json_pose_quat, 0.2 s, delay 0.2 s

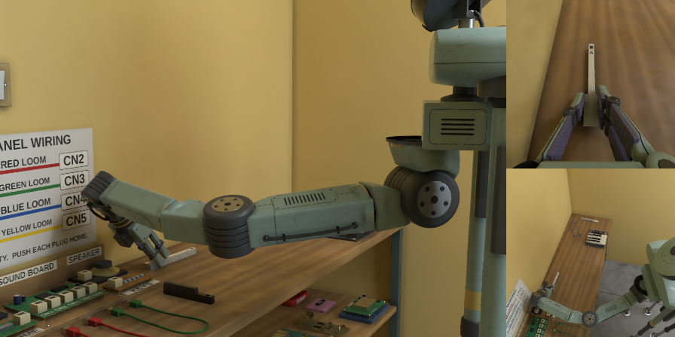R 841 -162 30, -22 -63 -74, -95 32 0, 21. Base. Camera 242 1168 440, 25 -96 -14, -97 -26 0
{"arm": {"position": [0.841, -0.162, 0.030], "rotation": [0.292, 0.543, -0.759, 0.208], "gripper": 0.021}, "base": [0.000, 0.000, 0.000]}

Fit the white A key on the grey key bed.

{"arm": {"position": [0.841, -0.162, 0.057], "gripper": 0.000}}
